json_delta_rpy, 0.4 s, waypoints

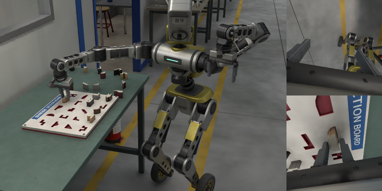R 531 -442 51, -21 -8 -97, 35 -94 0, 27. L 303 385 294, 0 0 -100, 0 -100 0, 110. Base. Camera 1714 1011 907, -72 -55 -42, -60 80 -1

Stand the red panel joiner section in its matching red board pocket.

{"right": {"position": {"x": -17.4, "y": -33.5, "z": 32.8}, "rotation": {"roll": 0.7, "pitch": -2.2, "yaw": -5.6}}, "left": {"position": {"x": -0.2, "y": 0.2, "z": 0.0}}}
